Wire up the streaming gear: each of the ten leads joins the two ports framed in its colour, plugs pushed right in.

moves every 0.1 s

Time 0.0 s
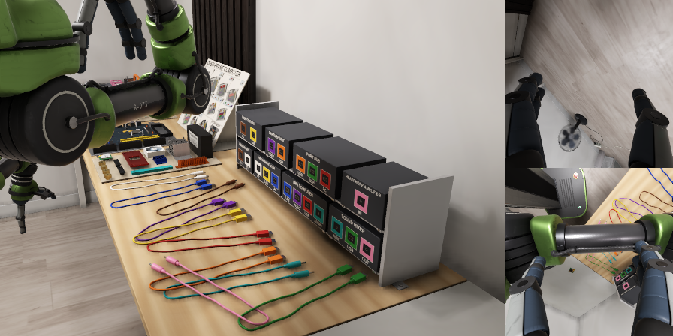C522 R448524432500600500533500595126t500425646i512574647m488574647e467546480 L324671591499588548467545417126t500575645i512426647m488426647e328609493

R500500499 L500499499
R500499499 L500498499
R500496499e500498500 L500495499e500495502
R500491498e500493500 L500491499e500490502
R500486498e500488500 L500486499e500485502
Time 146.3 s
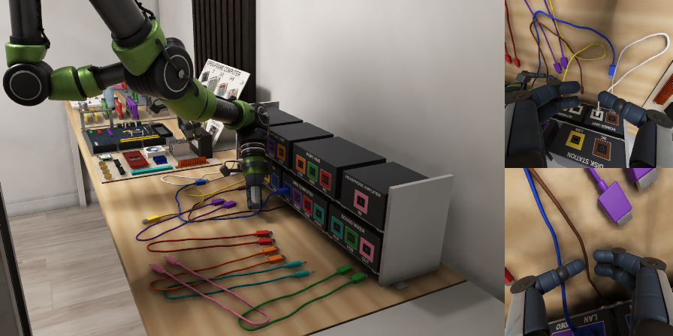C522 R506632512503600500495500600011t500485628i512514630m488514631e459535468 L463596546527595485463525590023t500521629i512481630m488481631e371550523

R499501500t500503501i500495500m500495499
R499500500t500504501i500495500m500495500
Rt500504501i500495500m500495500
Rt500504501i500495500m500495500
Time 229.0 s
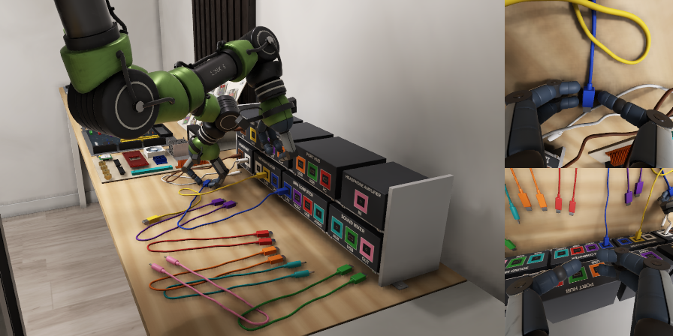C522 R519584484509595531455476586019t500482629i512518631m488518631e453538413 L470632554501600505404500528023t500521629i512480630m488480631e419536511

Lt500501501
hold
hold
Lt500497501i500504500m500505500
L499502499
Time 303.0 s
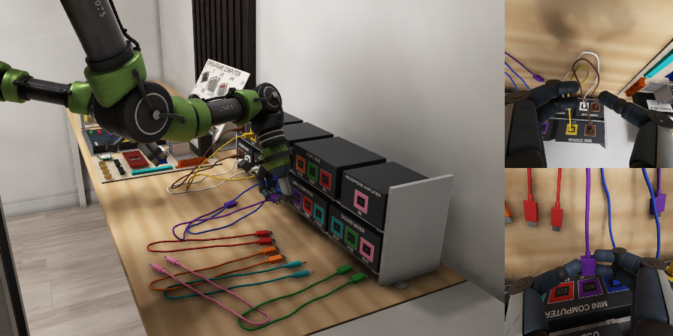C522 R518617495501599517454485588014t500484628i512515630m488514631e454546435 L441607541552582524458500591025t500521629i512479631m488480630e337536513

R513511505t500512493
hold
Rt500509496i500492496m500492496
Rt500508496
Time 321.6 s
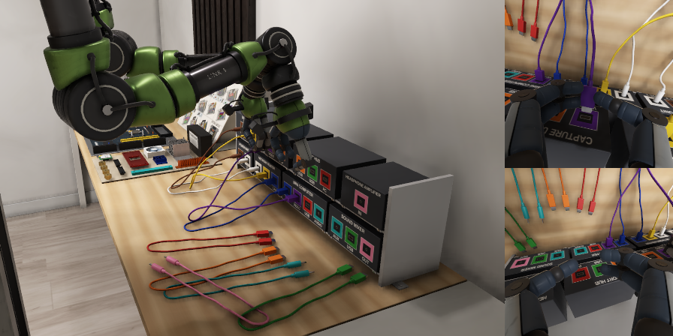C522 R525584470506595531455475586027t500478629i512522631m488522631e444539418 L507596528507599486456516588013t500515628i512485630m488484631e424533514

hold
L499499500
hold
hold
hold
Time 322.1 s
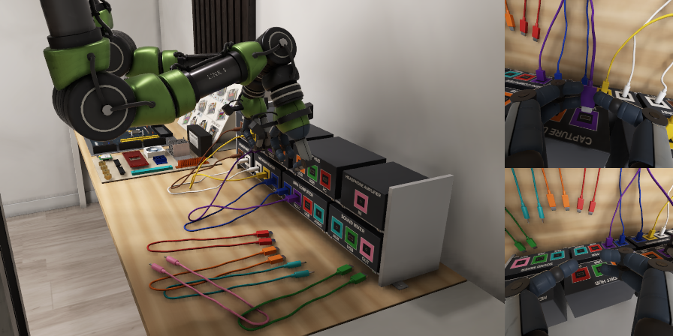C522 R525584470506595531455475586027t500478629i512522631m488522631e444539418 L506596528508599485456517588013t500515628i512485630m488484631e424533514

L501499501499501501500
L503499502498503502500
L505499503497503503500
L505500503497503502500
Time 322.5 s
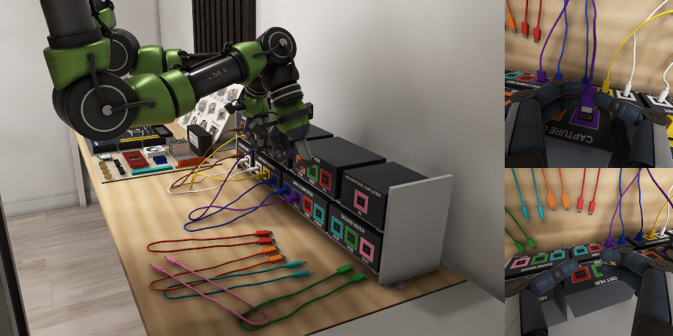C522 R525584470506595531455475586027t500478629i512522631m488522631e444539418 L508596529505598482458518589013t500515628i512485630m488484631e426532515

L505499503
L504499502
L504499502
L504499502
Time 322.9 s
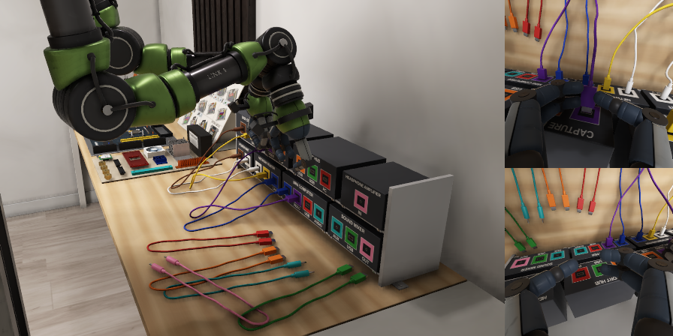C522 R525584470506595531455475586027t500478629i512522631m488522631e444539418 L510596530504598481459519589013t500515628i512485630m488484631e428531516

L505499503
L505499503
L505499502
L504499502
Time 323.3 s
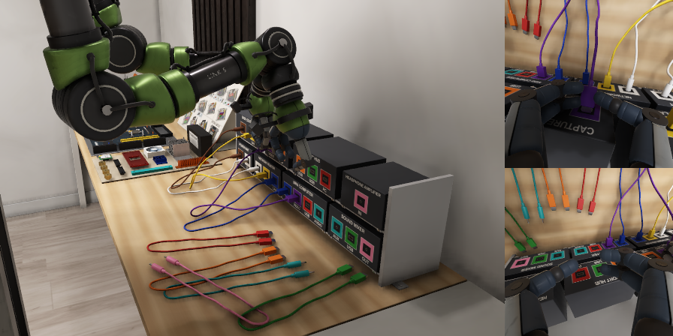C522 R525584470506595531455475586027t500478629i512522631m488522631e444539418 L511596530504598481459519589013t500515628i512485630m488484630e430530516

L504499502
L503499502
hold
hold
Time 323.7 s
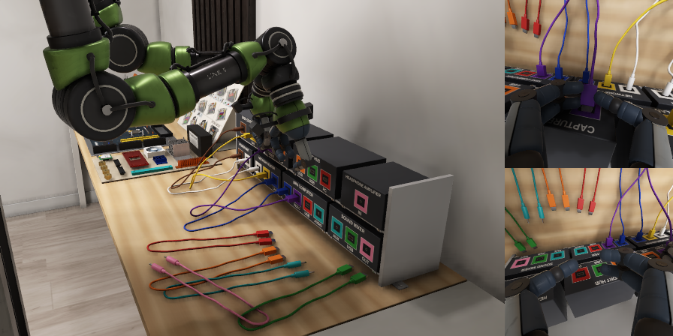C522 R525584470506595531455475586027t500478629i512522631m488522631e444539418 L512596530504598481459519589013t500515628i512485630m488484630e431530516

hold
L503498502t500483489i500515491m500517490
L505498503t500479485i500518489m500520488
L508497504t500479484i500519488m500520487
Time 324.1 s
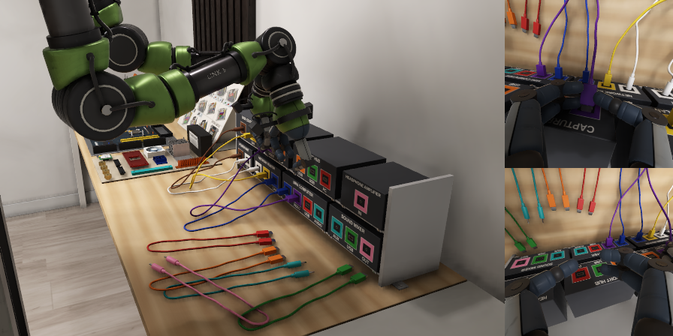C522 R525584470506595531455475586027t500478629i512522631m488522631e444539418 L512596531504598481459519589012t500514627i512484631m488484630e431530516

L510496505t500480485m500521487
L513495506t500481487i500521486
L514495506t500481486i500520487m500520489
L514495506
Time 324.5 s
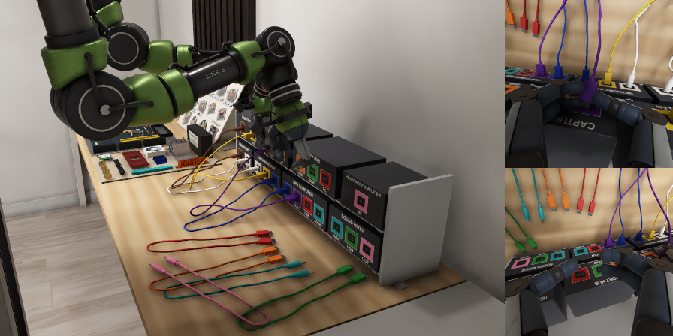C522 R524584470507595531455475586027t500478629i512522631m488522631e444539418 L513596531504598481461519590011t500512625i512485632m488484631e432529517

hold
hold
hold
L512495505499496501500
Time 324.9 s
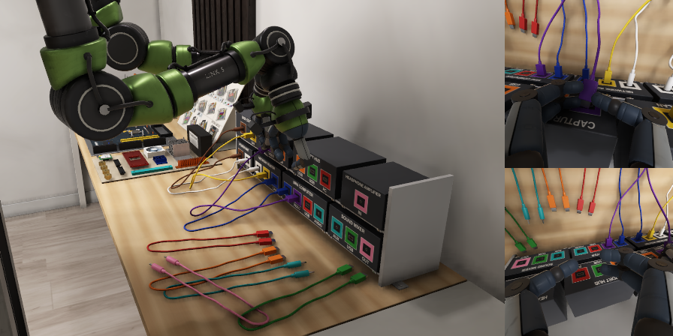C522 R524584470507595531455475586027t500478629i512522631m488522631e444539418 L513596531505598482462519591010t500512624i512485632m488484631e432529517

L508496503t500489493i500513492m500513493
L497497498t500498499i500502499m500503499
L486497492t500501500i500499500m500499500
L477495488t500502500i500498500m500498500
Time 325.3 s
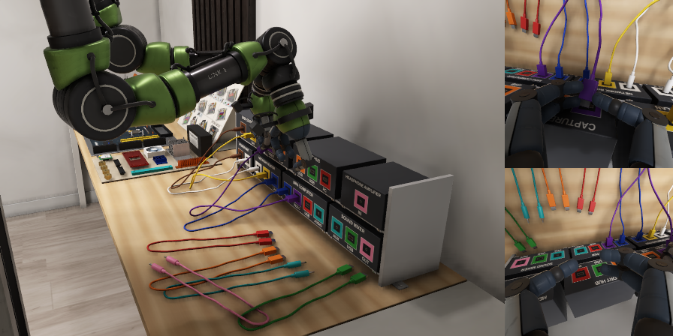C522 R525584470506595531455475586027t500478629i512522631m488522631e444539418 L512595531505598482461519590012t500512624i512484632m488483632e430530516

L472495486
L473494487
L479495491t500501501i500498499
L488497495t500503503m500500499
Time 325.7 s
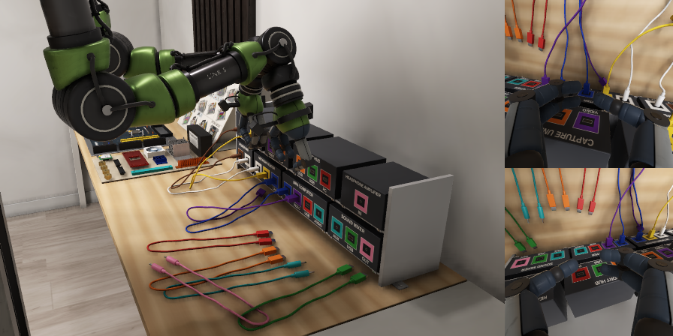C522 R524584470506595531455475586027t500478629i512522631m488522631e444539418 L503594526505598481459519589015t500514625i512482631m488482631e422534514

Lt500504504i500499499
hold
Lt500502502
Lt500502501
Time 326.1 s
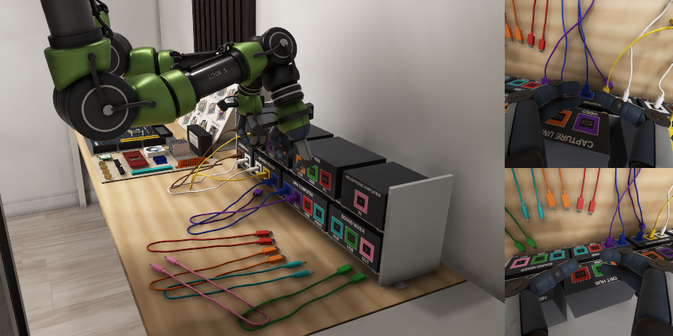C522 R525584470506595531455475586027t500478629i512522631m488522631e444539418 L503594526504598481459519589019t500518629i512482631m488482631e421534514

Lt500501501
R498499499
hold
L498499500
hold
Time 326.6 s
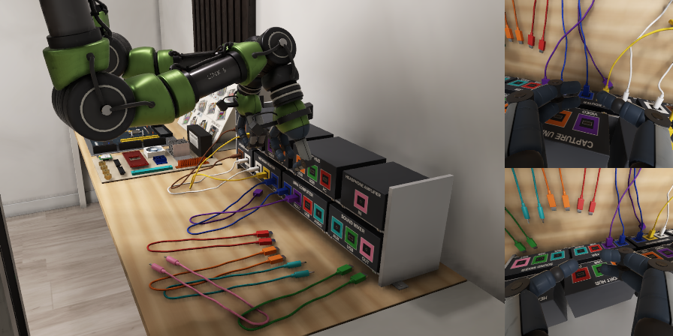C522 R525584470506595531455475586027t500478629i512522631m488522631e444539418 L502594526504598481459519589020t500519629i512482631m488482631e421534514

hold
hold
L495504499501498500500t500499500i500502500m500501500
L490508498502496500500t500496498i500503499m500503499
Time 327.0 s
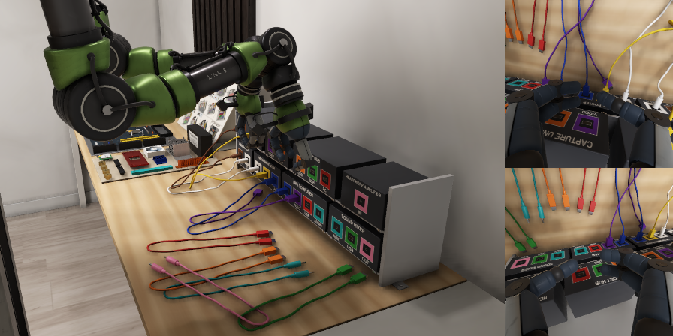C522 R525584470506595531455475586027t500478629i512522631m488522631e444539418 L502594526504598481458519589019t500519629i512482631m488482631e421534514

L483515497505493500500t500499500i500501500m500501500
L478520497507489501500i500501500
L474524497510485502500
L473526497511483502500
